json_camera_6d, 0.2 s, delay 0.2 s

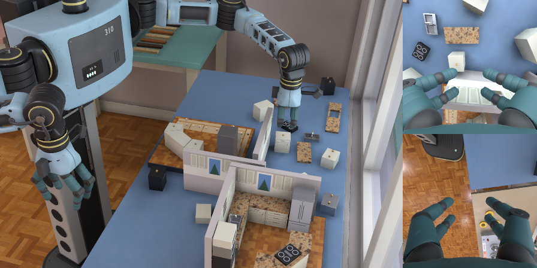R -286 128 962, 1 81 59, 92 23 -32, 56, tips 19 -36 131, 19 36 131, -19 36 131, -19 -36 131. L 252 -29 1353, 1 81 59, -17 58 -80, 36, tips 19 26 111, 19 -26 111, -19 -26 111, -19 26 111. Base. Camera 894, 0 -81 -59
{"right": {"position": [-0.286, 0.128, 0.962], "rotation": [0.396, -0.543, 0.740, 0.918, 0.229, -0.323], "gripper": 0.056, "thumb": [0.019, -0.036, 0.131], "index": [0.019, 0.036, 0.131], "middle": [-0.019, 0.036, 0.131], "ring": [-0.019, -0.036, 0.131]}, "left": {"position": [0.252, -0.029, 1.353], "rotation": [0.986, 0.089, -0.141, -0.167, 0.580, -0.798], "gripper": 0.036, "thumb": [0.019, 0.026, 0.111], "index": [0.019, -0.026, 0.111], "middle": [-0.019, -0.026, 0.111], "ring": [-0.019, 0.026, 0.111]}, "base": [0.000, 0.000, 0.000]}

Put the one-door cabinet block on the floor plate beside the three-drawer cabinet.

{"right": {"position": [-0.285, 0.127, 0.962], "rotation": [0.396, -0.543, 0.740, 0.918, 0.229, -0.323], "gripper": 0.056, "thumb": [0.019, -0.036, 0.131], "index": [0.019, 0.036, 0.131], "middle": [-0.019, 0.036, 0.131], "ring": [-0.019, -0.037, 0.131]}, "left": {"position": [0.257, -0.020, 1.398], "rotation": [0.986, 0.092, -0.139, -0.166, 0.582, -0.796], "gripper": 0.036, "thumb": [0.019, 0.026, 0.111], "index": [0.019, -0.027, 0.110], "middle": [-0.019, -0.026, 0.110], "ring": [-0.019, 0.026, 0.110]}, "base": [0.000, 0.000, 0.000]}
